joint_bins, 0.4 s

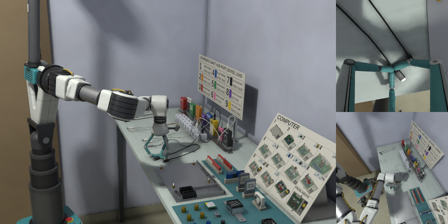R joints 88 82 -102 128 77 -76 -160, 432 -399 -20, 0 0 -100, -89 -46 0, 1, tips 0 -1 167, 10 6 167, -8 4 166. Torso joints 293. Base. Camera -583 -1795 796, 58 76 -31, 80 -60 1

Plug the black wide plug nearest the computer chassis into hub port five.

134 131 135 132 136 118 127 1 128 126 129 130 130 130 127 128 129 128 128 128 128
